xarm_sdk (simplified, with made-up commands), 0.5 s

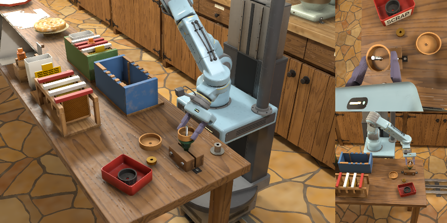R 466 325 934, 74 9 -66, 12 -99 0, 51. Base. Camera 1088 1165 1657, -47 -70 -53, -83 56 0
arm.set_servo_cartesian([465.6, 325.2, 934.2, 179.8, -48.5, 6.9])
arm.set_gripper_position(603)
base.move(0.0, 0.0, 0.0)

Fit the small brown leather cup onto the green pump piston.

arm.set_servo_cartesian([465.5, 323.1, 931.0, 179.8, -48.4, 6.8])
arm.set_gripper_position(782)
base.move(0.0, 0.1, 0.0)
